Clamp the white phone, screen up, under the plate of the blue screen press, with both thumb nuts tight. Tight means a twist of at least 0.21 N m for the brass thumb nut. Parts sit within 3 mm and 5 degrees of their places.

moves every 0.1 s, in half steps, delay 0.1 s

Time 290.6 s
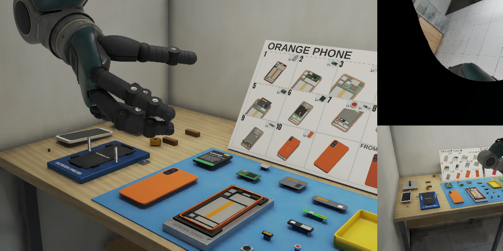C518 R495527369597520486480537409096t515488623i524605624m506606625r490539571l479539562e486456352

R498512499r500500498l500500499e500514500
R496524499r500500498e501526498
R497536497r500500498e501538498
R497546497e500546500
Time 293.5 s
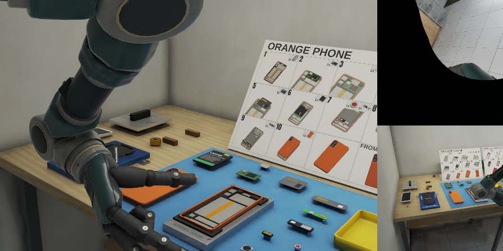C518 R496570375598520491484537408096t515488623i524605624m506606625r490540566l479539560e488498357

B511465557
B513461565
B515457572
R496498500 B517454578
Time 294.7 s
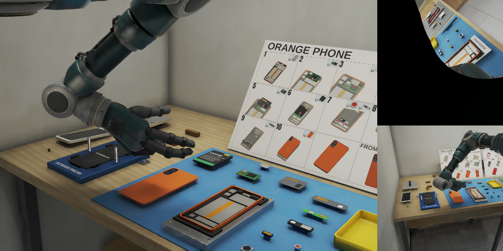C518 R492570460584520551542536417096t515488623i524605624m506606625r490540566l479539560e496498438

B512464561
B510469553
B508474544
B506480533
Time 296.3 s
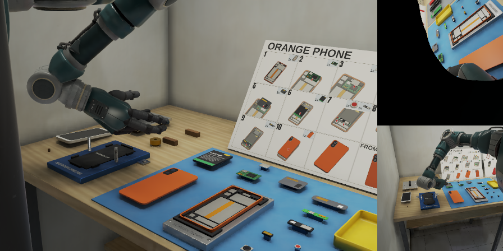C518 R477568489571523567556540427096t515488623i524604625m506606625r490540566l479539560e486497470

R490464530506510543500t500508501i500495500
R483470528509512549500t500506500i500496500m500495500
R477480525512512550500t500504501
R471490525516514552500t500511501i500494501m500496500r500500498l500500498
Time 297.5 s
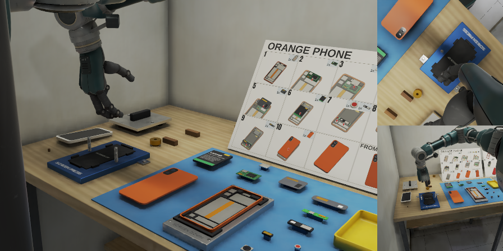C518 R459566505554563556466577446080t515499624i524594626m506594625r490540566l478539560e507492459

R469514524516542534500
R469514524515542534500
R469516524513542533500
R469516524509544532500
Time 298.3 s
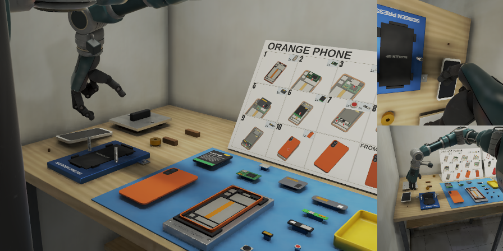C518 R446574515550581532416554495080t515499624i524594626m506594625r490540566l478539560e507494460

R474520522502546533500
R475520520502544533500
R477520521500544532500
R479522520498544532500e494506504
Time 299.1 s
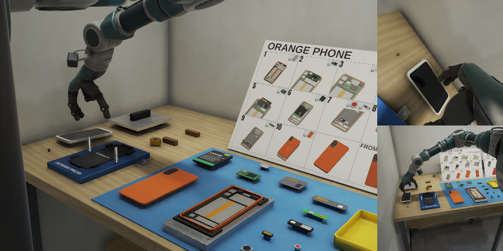C518 R436584524521598504416515552080t515499624i524594626m506594625r490540566l478539560e505498461

R491516512495532524500
R493512508497524518500
R493508506499518514500
R497504501499510508500
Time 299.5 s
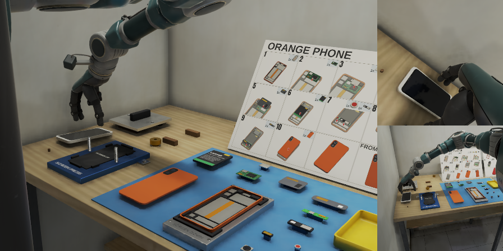C518 R433588526505600498427505569080t515499624i524594626m506594625r490540566l478539560e505501461

hold
hold
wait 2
R498496495
R498496493
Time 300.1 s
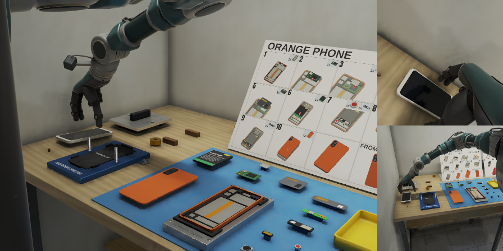C518 R433588526503600497429504571080t515499624i524594626m506594625r490540566l478539560e505501461

hold
hold
hold
R496502499
R493506502499500502500
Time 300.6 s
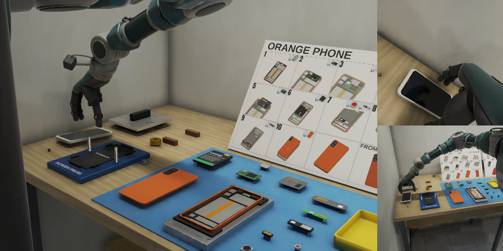C518 R433588526503600497429504571080t515499624i524594626m506594625r490540566l478539560e505501461

R490512504496498505500
R491516507496498505500
R490518509496498505500
R487518510498498506500
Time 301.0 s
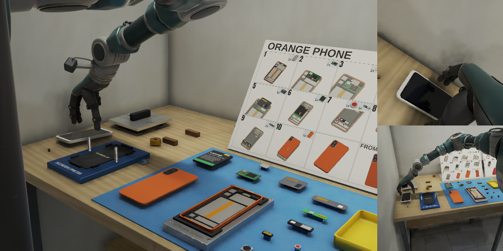C518 R431591528500600495429504570080t515499624i524594626m506594625r490540566l478539560e502503462

R491520507498498506500
R492522503499498504500
R496520500
R499518497
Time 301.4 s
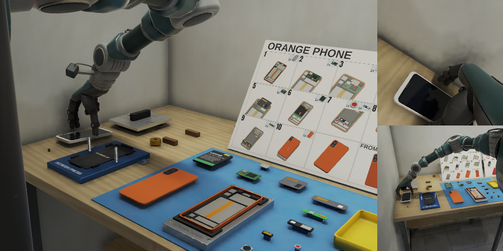C518 R429595530497600493428503569080t515499624i524594626m506594625r490540566l478539560e499506463

R499512497500500500500
R500510496
hold
hold
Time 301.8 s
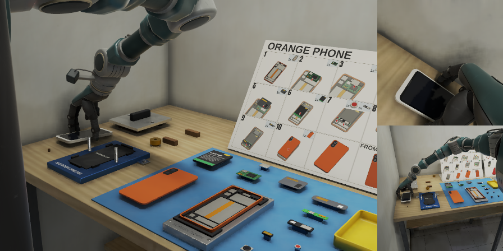C518 R429598530497600492427503569080t515499624i524594626m506594625r490540566l478539560e498508464

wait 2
Rt500504500i500498500m500497500
Rt500506500i500496500m500495500
Rt500506500i500496500
Rt500506500i500496500m500495500
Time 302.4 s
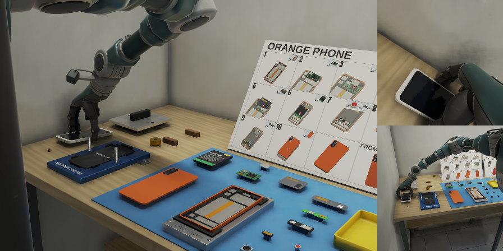C518 R429598530497600492427503569073t515503624i524591626m506591625r490540566l478539560e498508464

Rt500506500i500496500m500495500
Rt500501500i500496500m500495500
Ri500496500m500495500
Rt500502500i501500500m500499500
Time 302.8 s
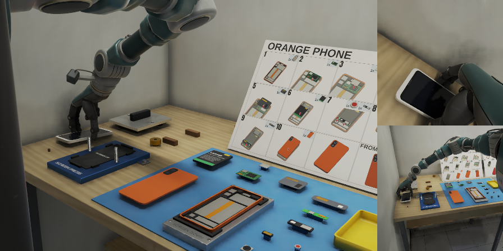C518 R430598530497600492427503569066t515506624i524587625m506587625r490540566l478539560e498508464

Rt500511500i500498500m500497499r500500499l501500499
Rt501520499i499494500m500494499r500500497l501500497
Rt501523498i499490500m500491499
Rm500490499r500500497
Rt501521498i499488500m500488499r500500497l501500497
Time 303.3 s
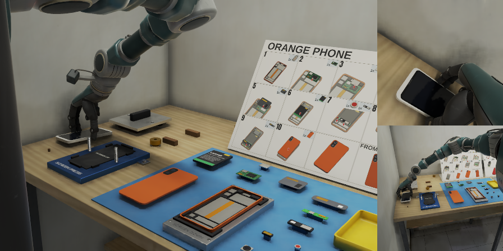C518 R430598530497600492427503569063t515509624i524587625m506587625r490540563l479539557e498508464

Rm500488498
Rr500500497
Rt501522498m500489498r500500497l500500498
R500494496502500501500
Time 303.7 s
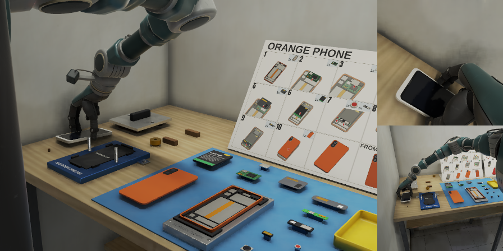C518 R429598530497600492427503569063t515508624i523586626m506586625r490540560l479539554e498508464

R498486495504500500500
R498472493510500497500i500489499r500501498l500501498e509476499
R500456489512500496500
R508440480510500496500
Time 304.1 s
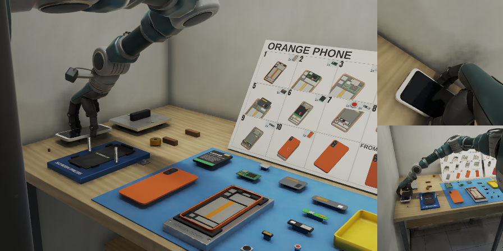C518 R430595529498600497427501569063t515508624i524586626m506586625r490540558l479540552e499506464

R517430468r500501499l500501499
R527432455
R535444445500498500500
R540460436i499490500r499502499l500501500
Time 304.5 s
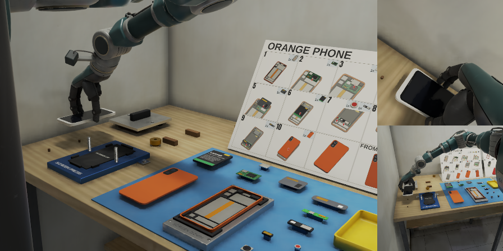C518 R434582523499600500427499569063t515508624i524586625m506586625r490541557l478541551e508499459

R542474431500498500500
R543488429
R546496428498498499500
R546502428
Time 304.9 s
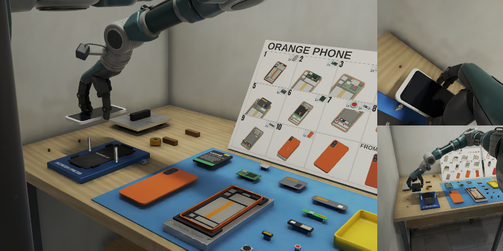C518 R443578510499600501427499568063t515508624i524586626m506586625r490543556l478542551e521497448

R543508429498498499500
R537518439500498500500
R527526453500498500500
R516528470
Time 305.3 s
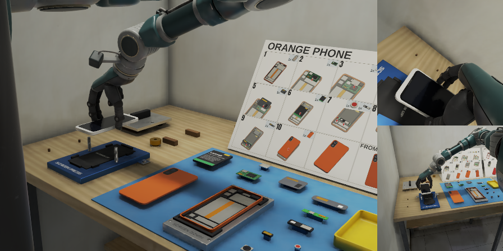C518 R452580498499600500426499567063t515508624i524586626m506586625r490543556l478542551e530496437

R508524480
R504514489
hold
hold
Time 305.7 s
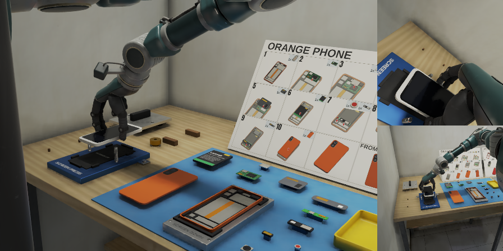C518 R454585495499600500425499567063t515508624i524586626m506586625r490543556l478542551e531496435

hold
hold
hold
R498498499
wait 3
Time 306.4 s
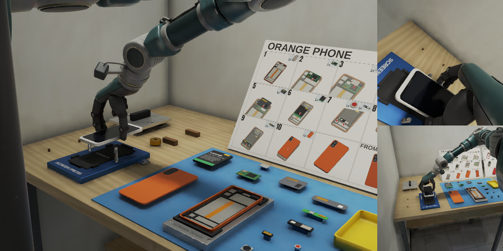C518 R454585495499600500425500567063t515508624i524586626m506586625r490543556l478542551e531496436

R495504496503500499500
R493510495
R493520497503498497500
R494524498
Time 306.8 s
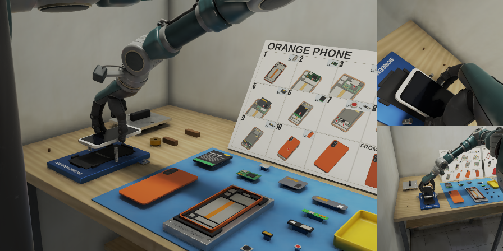C518 R453586495500600501425499567063t515508624i524586626m506586625r490543556l478542551e530496436

R493524495
R496520494
R498516495
R498510495
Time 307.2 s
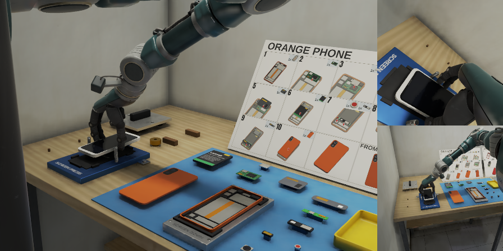C518 R453591494501600502425500566063t515508624i524586626m506586625r490543556l478542551e528497439

R498504495
hold
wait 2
R499502497
R499508497498502499500
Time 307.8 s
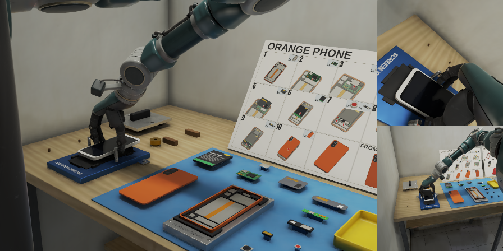C518 R453593494501600502425500566063t515508624i524586626m506586625r490543556l478542551e528497440

R499510497
R499510497
R497510497
R498508495
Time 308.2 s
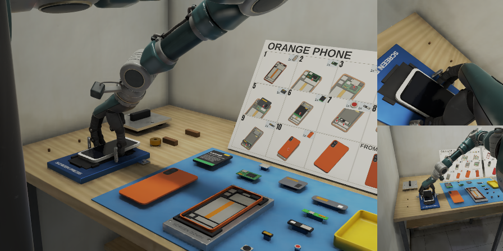C518 R453594494501600500425500567063t515508624i524586626m506586625r490543556l478542551e527498441

R499498497
hold
R500498496
hold
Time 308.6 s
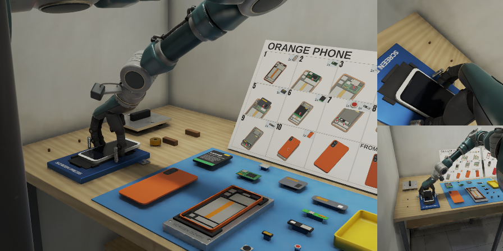C518 R453595494501600501426500567063t515508624i524586626m506586625r490543556l478542551e527498441

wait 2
Rt501519498i500491499m500492499
Rt500508500i500496500m500496500
Rt500499500i500501500m500501500
Rt500499500
Rt500498500i500502500m500502500
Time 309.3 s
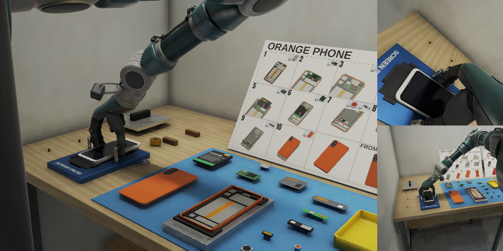C518 R453595494501600501425500567066t515506624i524587626m506587625r490543556l478542551e527498441

Rt500498500i500502500m500502500
Rt500495500i500505500m500504500
Rt500494500i500506500m500506500r500499502l500500503
R499500497r500498506l501498505
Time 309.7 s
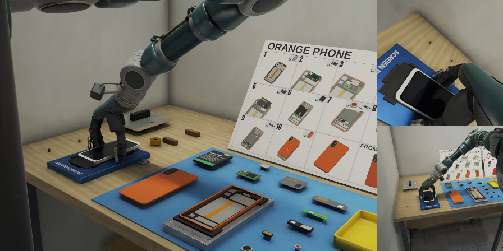C518 R453595494501600501425500567073t515503624i524591626m506590625r490543556l478542551e527498441

Rr500499504l501497505
Rr501497504l501498504
R501492498r500498503l500500503
R504480501r500498503l500500503
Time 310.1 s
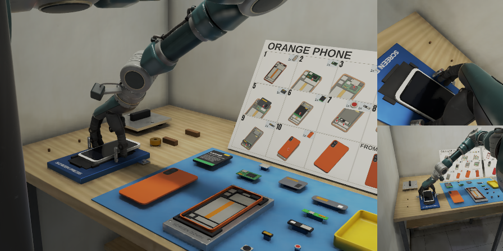C518 R453595494501600501425500567080t515499624i524594626m506594625r490540562l479539557e527498441

R516476508r500500502
R530480516r500500502
R543486521r500501501
R546490525500498500500r500501501
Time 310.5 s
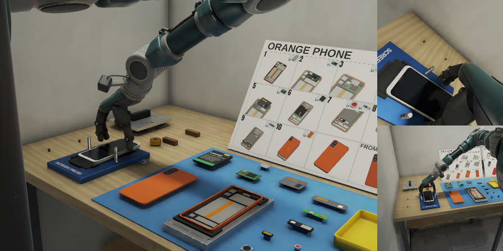C518 R457591497501600501425500567080t515499624i524594626m506594625r490539565l478539559e529497439

R548494525r500501501
R546498525499498502500
R541500523
R536502518
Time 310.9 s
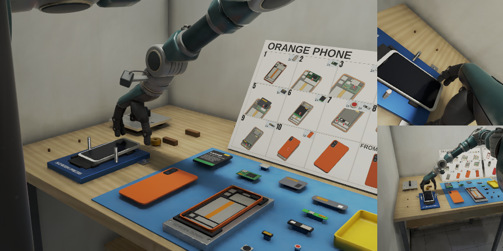C518 R467590503500600500425500566080t515499624i524594626m506594625r490540566l478539559e531496436

R527502513
R520500508
R509498504
R503498499500500500500
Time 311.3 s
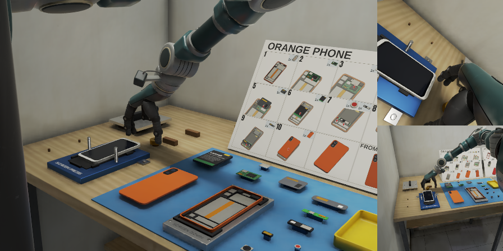C518 R472591507500600501425500566080t515499624i524594626m506594625r490540566l478539559e531496436

hold
hold
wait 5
R498500495t500504500i500496500m500496500
R497504497497500501500t500510500i500491500m500490500
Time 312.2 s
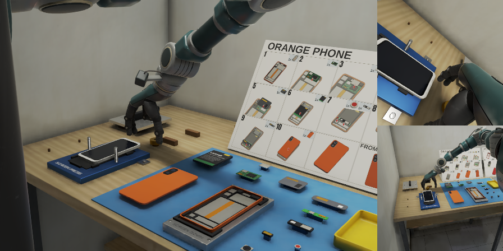C518 R472591507500600500425500566080t515499624i524594626m506594625r490540566l478539559e531496436

R495508496t500512500i500489500m500488500
R493506495497502501500t500511500i500489500m500488500
R491504490t500511500i500489500m500488500
R490500487t500510500i500489500m500495500
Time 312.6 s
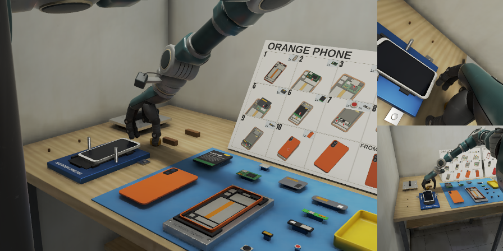C518 R472593507499600498425501566054t515512624i524581626m506580625r490540566l478539559e530496437

R488498487t500508500i500495500m500495500
R488498487t500502500i500496500m500497500
R488498487t500499500m500499500
R490498487t500505499i500495499m500497499
